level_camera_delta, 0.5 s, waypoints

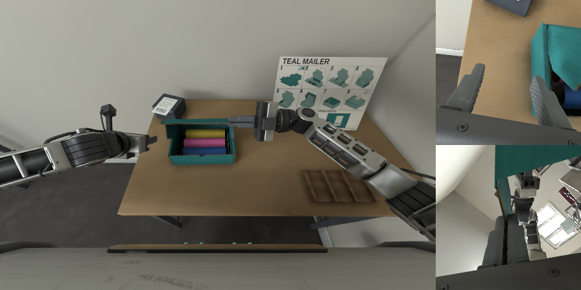R 41 309 299, -100 0 -2, 1 83 -55, 2. L -252 398 307, 6 72 69, 99 2 -11, 55. Base. Head 0 55. Camera 534, 0 82 57, 100 0 0

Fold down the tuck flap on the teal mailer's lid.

R500538480575500501498 L490468500475556514500 B500500500
